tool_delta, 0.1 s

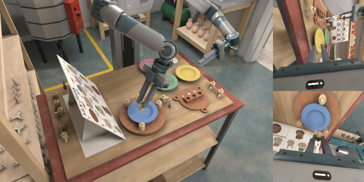R 21 664 596, -40 87 -30, 61 1 -79, 26. L 393 754 998, -80 41 -44, -36 -91 -19, 21. Base. Camera 1640, 0 70 71, 100 1 0

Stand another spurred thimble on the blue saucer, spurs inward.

R485540525486499479474 L500500500 B500500500
